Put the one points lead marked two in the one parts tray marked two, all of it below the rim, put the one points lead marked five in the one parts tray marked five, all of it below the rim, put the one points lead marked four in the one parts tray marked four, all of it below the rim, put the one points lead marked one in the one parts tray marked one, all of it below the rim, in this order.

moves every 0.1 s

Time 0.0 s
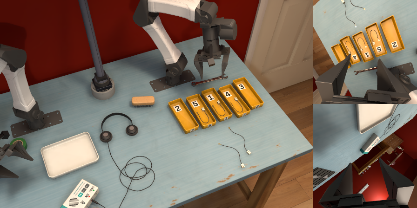C551 R394765401574556464566444550075 L556753490515595474405521523075

L500500500500500500460
L500501500501502499460
L500502499502504497460
L500504499503508495476
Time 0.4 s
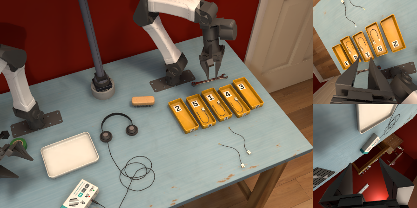C551 R394765401574556464566444550075 L556753489516595475406523527021

L499505498504512492500
L499506498505514491500
L499505497506515490500
L499506497506515490500
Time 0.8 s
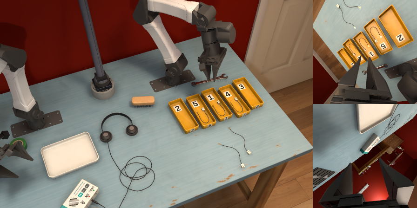C551 R394765401574556464566444550075 L556755488523595478417531546021

L499506497506516489500
L499506497506516490500
L500506496506516490500
L500506496506515490500
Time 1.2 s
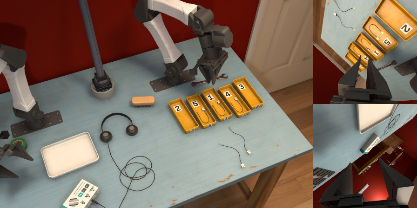C551 R394765401574556464566444550075 L556758487532593480433537565021

L499506497506515490500
L498506497506515490500
L498506497506516489500
L499506496506516489500
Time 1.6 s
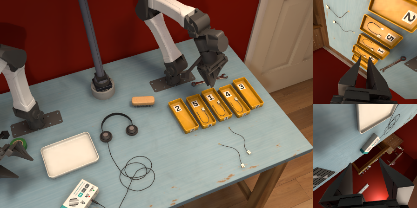C551 R394765401574556464566444550075 L555759486539590480451539578021

L499506496506516490500
L499506496506515490500
L499507497506515490500
L499507497506516490500
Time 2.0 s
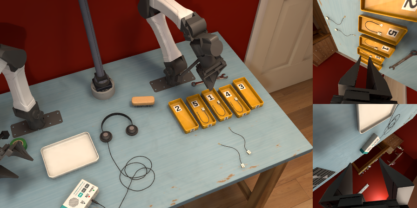C551 R394765401574556464566444550075 L555762484547585477477537590021

L499507497506515490500
L498506497505515489500
L498506497505516489500
L499506497506516490500
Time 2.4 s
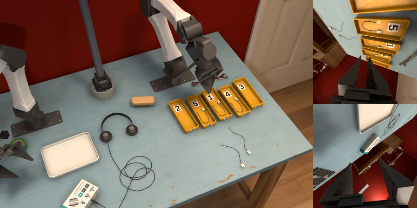C551 R394765401574556464566444550075 L554764483554580472502531595021

L499506497506515490500
L498507497506515490500
L498507497506515490500
L499506496506515490500
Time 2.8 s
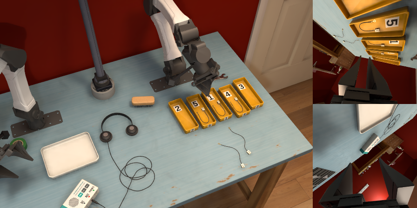C551 R394765401574556464566444550075 L553767482558575467526522594021

L499506496506516489500
L498506497506516489500
L498506497506515489500
L498507497506515490500
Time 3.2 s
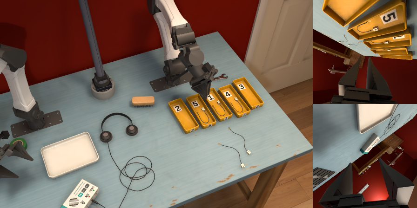C551 R394765401574556464566444550075 L553769480560569460547509588021

L499508497507515491500
L499510497508516492500
L499512497508516493500
L498514497509515495500
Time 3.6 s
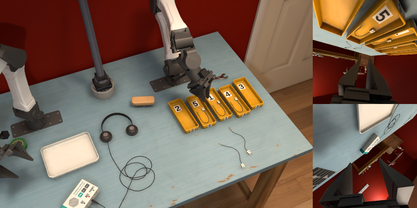C551 R394765401574556464566444550075 L552773479558567455565495576021

L498516497510514496500
L497517496510514497500
L497518497510513498500
L498514498508510499500
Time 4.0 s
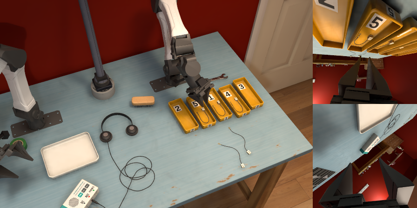C551 R394765401574556464566444550075 L551779478553571454577483562021

L499510498505508499500
L499506498503505499500
hold
hold
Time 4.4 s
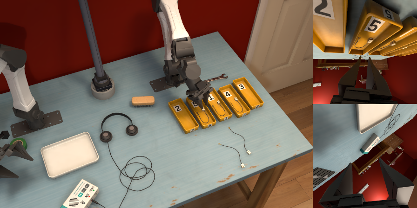C551 R394765401574556464566444550075 L551781478551573454580480557021

hold
L501506501501502500500
L502511503501503500500
L502515505502504501500
L502516507502504501500
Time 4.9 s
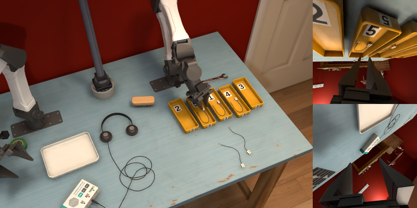C551 R394765401574556464566444550075 L552785479549574454582479554021

L501516509
L499515510
L499513507
L499510504
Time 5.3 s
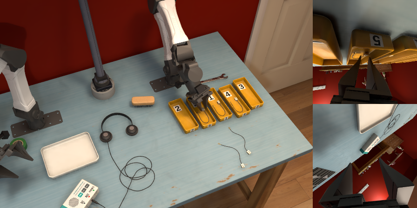C551 R394765401574556464566444550075 L552790482548574453583479552021

L500506502
hold
hold
L499503502501500500495
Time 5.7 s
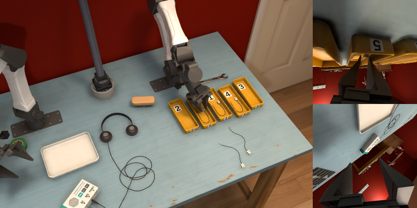C551 R394765401574556464566444550075 L552791482548574453583479552021

hold
L499503503501500500495
hold
L499503502501500500497
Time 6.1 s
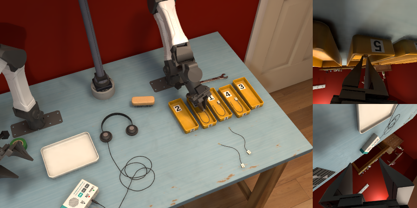C551 R394765401574556464566444550075 L552791482548573452583479552011

hold
hold
hold
L500495497501500501497
L501486492
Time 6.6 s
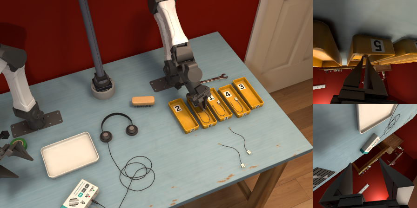C551 R394765401574556464566444550075 L552791482548574453583479552009

L502472485499501501500
L501463483496502501500
L499454486492504502500
L496449493490505503500
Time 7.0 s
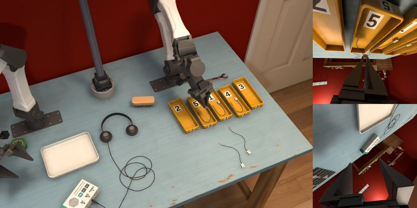C551 R394765401574556464566444550075 L552780476547573450584482551009

L492444499488505504500
L486443502488505504500
L480453504490505504500
L475467504493504503500
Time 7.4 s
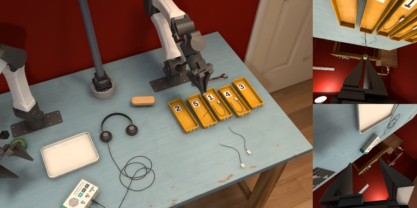C551 R394765401574556464566444550075 L547757476538565434588495546009

L470483502496504502500
L467494500498504501500
L470500500499503500500
L475501500500502500500
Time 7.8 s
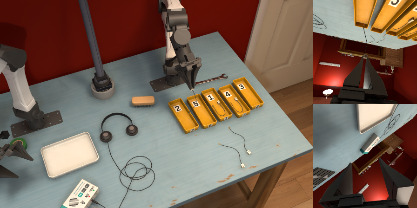C551 R394765401574556464566444550075 L535753476533564430591498541009

L481501500500502500500
L486501500
L492500499
L496500499
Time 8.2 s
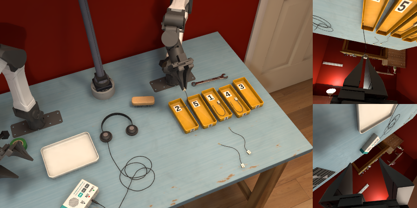C551 R394765401574556464566444550075 L529754476531564430592499540009

L498499500500500500500
hold
hold
hold
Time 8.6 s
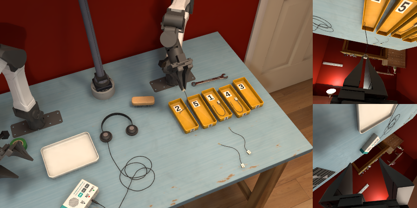C551 R394765401574556464566444550075 L529754476531564430592499539009

hold
hold
hold
hold
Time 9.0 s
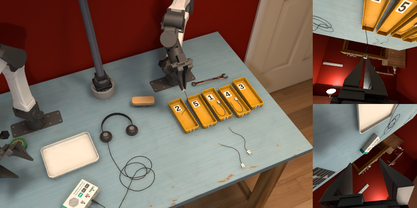C551 R394765401574556464566444550075 L529754476531564430592499539009

hold
hold
hold
L500508501501500501500
